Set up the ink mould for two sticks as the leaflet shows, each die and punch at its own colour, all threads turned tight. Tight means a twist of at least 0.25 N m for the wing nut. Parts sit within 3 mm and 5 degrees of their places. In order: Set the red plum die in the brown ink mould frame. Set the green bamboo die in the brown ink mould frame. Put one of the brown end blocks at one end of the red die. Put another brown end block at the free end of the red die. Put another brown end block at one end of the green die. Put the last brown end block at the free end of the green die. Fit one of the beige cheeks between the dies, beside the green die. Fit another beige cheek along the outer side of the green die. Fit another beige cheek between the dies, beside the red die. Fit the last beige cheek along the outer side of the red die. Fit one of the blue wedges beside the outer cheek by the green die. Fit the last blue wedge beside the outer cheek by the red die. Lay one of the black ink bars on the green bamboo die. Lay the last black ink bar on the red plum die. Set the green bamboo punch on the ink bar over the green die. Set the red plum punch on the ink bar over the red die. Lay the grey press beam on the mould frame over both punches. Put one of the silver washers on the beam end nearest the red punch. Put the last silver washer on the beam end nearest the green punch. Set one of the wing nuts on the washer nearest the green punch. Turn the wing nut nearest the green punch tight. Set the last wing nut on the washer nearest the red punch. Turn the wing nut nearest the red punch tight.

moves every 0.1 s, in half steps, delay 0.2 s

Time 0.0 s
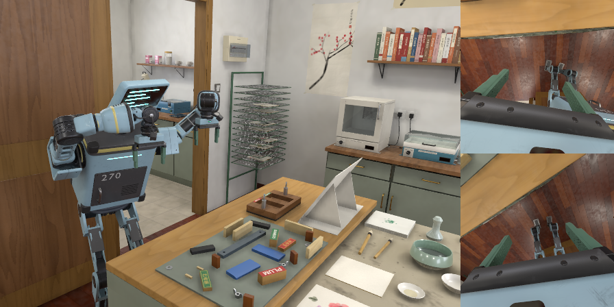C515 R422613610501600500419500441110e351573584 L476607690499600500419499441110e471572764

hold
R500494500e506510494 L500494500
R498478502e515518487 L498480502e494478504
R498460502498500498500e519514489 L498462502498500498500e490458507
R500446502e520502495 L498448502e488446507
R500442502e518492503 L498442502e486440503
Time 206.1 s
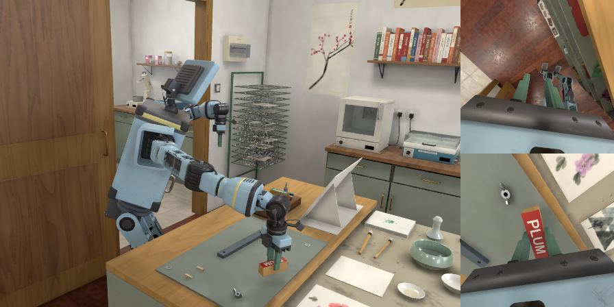C515 R545667518500600500546500411028e478603554 L492628767500600500508500400030e445589827

hold
hold
hold
R501494516500494500500
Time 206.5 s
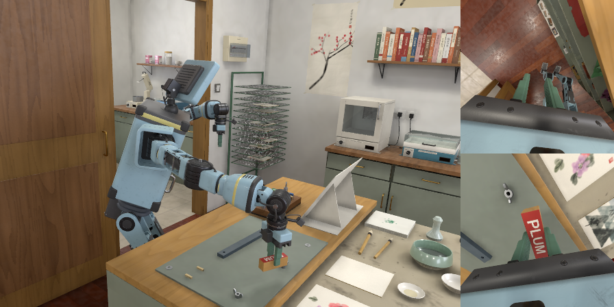C515 R545665518500600500546500411028e477602554 L492628767500600500508500400030e445589827

R504486536498486500500
R506480566498474500500
R509478594498464500500e471482482
R512478612498456498500e481482487
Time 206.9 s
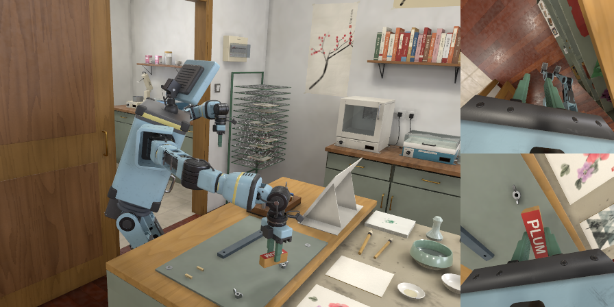C515 R546663526500600499556499417028e473601551 L492628767500600500508500400030e445589827

R511480620500452498500
R513480621500452498500
R513484621498452500500
R513482623498452500500
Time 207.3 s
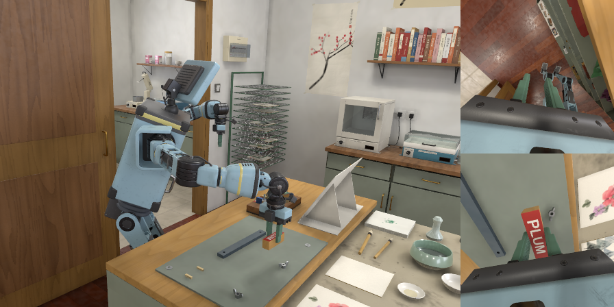C515 R549658555502600497583497445028e471598550 L492628767500600500508500400030e445589827

R513482623500452498500e531490518
R513482621500452498500e537488524
R513482621500452498500e540492528
R513482621500452498500e544494534
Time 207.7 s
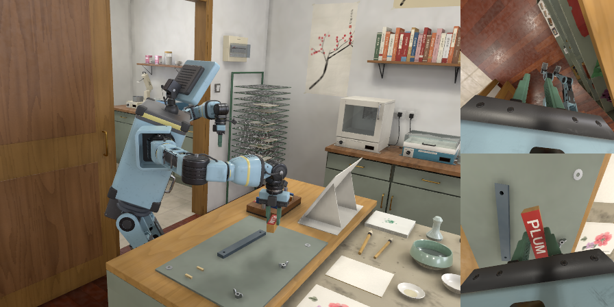C515 R551655578504600497596495474028e477596554 L492628767500600500508500400030e445589827

R513482623500452498500e548492539
R513482623500454498500e551492545
R513484621500454498500e553494551
R513484623500452496500e553492557
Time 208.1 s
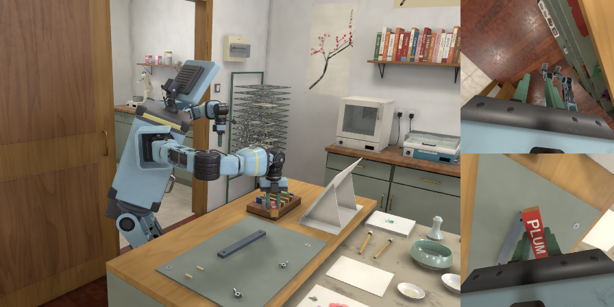C515 R554651605507600498599494510028e488595562 L492629767500600500508500400030e445589827

R513488621500452496500e552494563
R513492623502452496500e550496569
R513496623502452498500e548498575
R513500623502452498500e547502582
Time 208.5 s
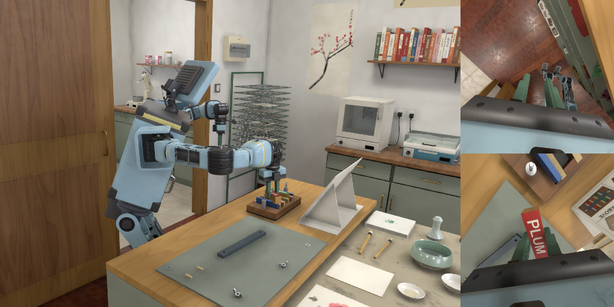C515 R557648632510600501589491545028e499593576 L492628767500600500508500400030e445589827

R513500621502454496500e543502584
R510506612502458496500e534504580
R507514594502464498500
R505526560502476498500
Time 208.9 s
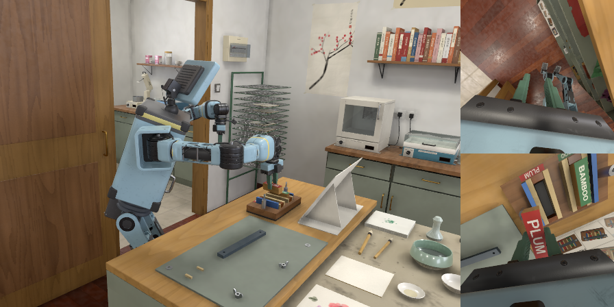C515 R560649659510599505568490573028e508594595 L492629767500600500508500400030e445589827

R504544530500488500500
R503550510
R500550502
R500536500502500498500
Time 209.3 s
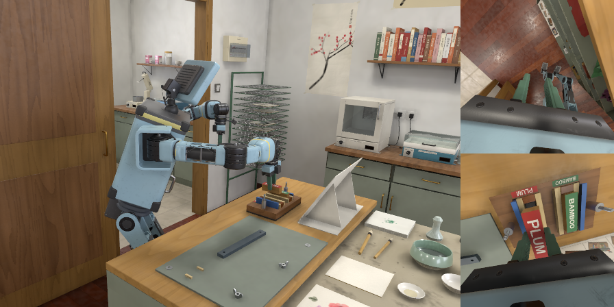C515 R561657667510599506558489581028e511599602 L492628767500600500508500400030e445589827

R498522500
R500510500500500500500
R500504500
hold
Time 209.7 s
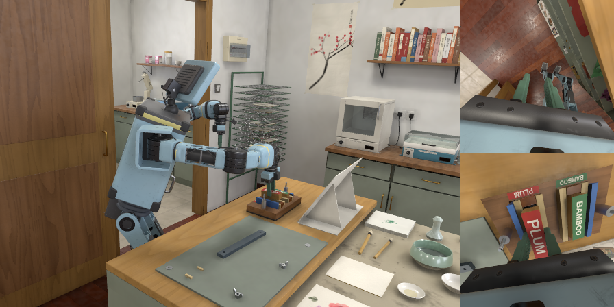C515 R561663667511599507558488581028e511602602 L492628767500600500508500400030e445589827

hold
R500502498
R498506498
R498508498500498500500
R500506500
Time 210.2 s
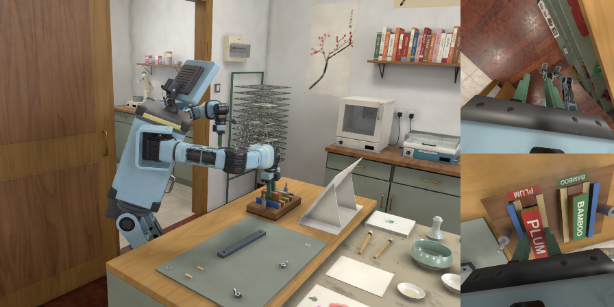C515 R561663667510599507558489581028e510602602 L492628767500600500508500400030e445589827

R500506500
hold
R498502500
R496500498
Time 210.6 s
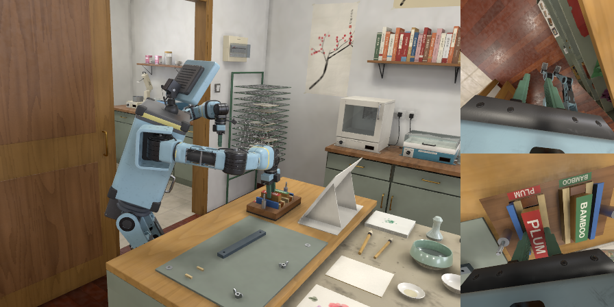C515 R561665667510599507557489581028e510603602 L492628767500600500508500400030e445589827

R496502498
hold
R500504500
R500506500498500502500
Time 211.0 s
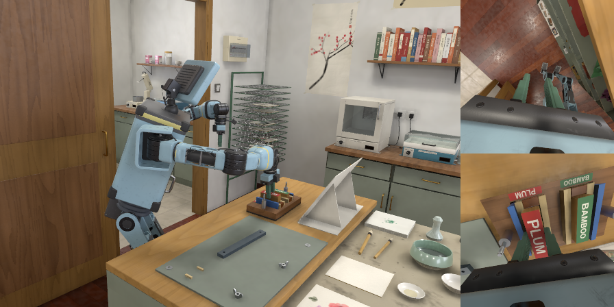C515 R560665667510599507558488581028e510603601 L492628767500600500508500400030e445589827

R500508500494500506500
R502508500492500508500
R502510502493500510500
R502510502493500510500
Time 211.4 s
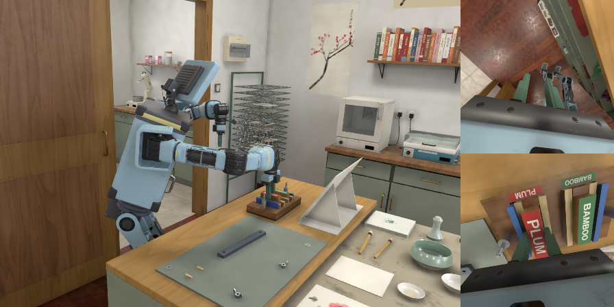C515 R561666667506600504558493581028e511604604 L492628767500600500508500400030e445589827

R502508500494500506500e505496522
R502508500
R500506500
hold
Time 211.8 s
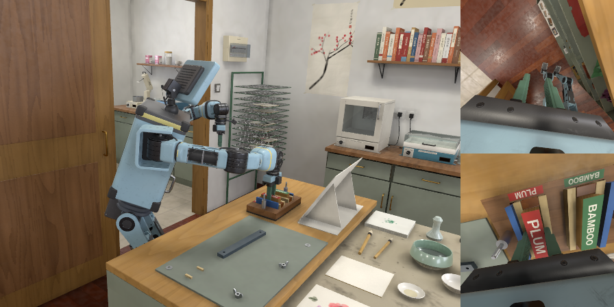C515 R561669667501600500558499581028e512604609 L492628767500600500508500400030e445589827

R500500500
hold
hold
R500502500500500500510
R500502500500500500507
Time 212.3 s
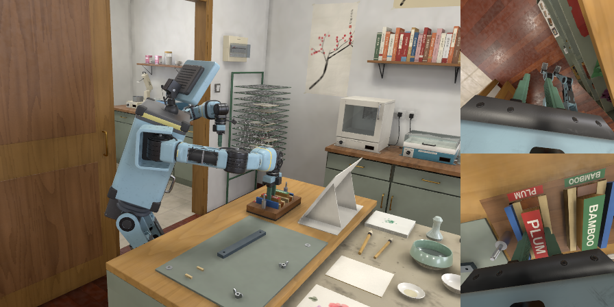C515 R561669667501600500558499581028e512604609 L492628767500600500508500400030e445589827

R500500500
hold
hold
R500498500
R500490500
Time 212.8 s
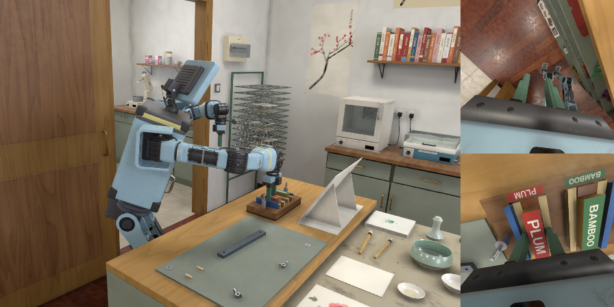C515 R561669667501600500558499581035e512604609 L492628767500600500508500400030e445589827

R500472500
R500454496500502500500
R495438486500508500500
R484438465500516502505
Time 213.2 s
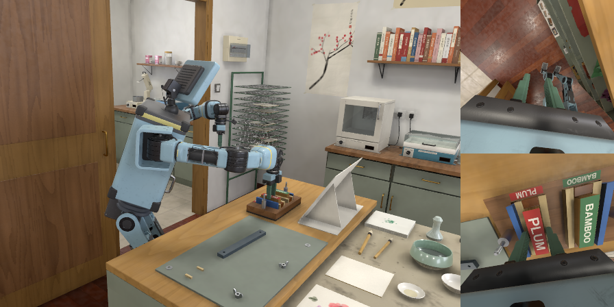C515 R561663667501600500559499581035e512601608 L492628767500600500508500400030e445589827

R470454436500530500500e482470429
R459476410500542500507e471478405
R452490394500548502500
R448500389500552502503
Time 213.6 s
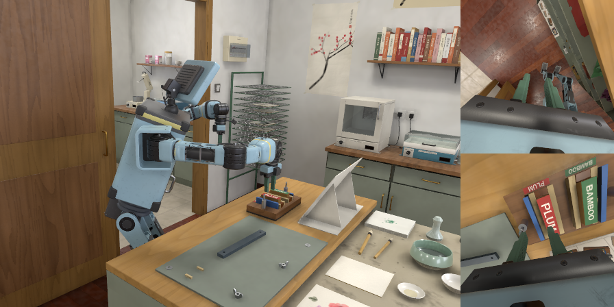C515 R555653654501600500575499567045e508595593 L492628767500600500508500400030e445589827

R448504387500554500500
R448510387500554502500
R448516389500554502500e427502410
R448520391498552502500e421500418
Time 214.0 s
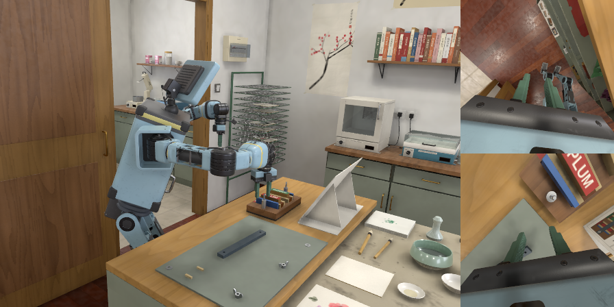C515 R543654630501600500595499532048e495597570 L492628767500600500508500400030e445589827

R448522389498552502500e416506424
R450522389500552500500e410508431
R448526391500552500500e404508437
R448522391500552500500
